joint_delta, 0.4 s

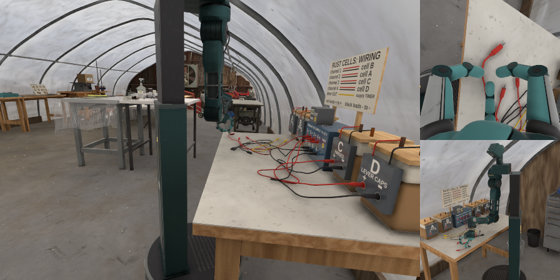R joints -55 -1 109 22 -81 88, 312 323 37, 50 17 -85, 68 -68 26, 25, tips 0 -21 136, 18 10 137, -18 11 136. Torso joints 710. Base. Camera -248 -925 327, 32 92 -25, 95 -32 2

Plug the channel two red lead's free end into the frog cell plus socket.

R524565387519531448501t500500500i501500500m500500500
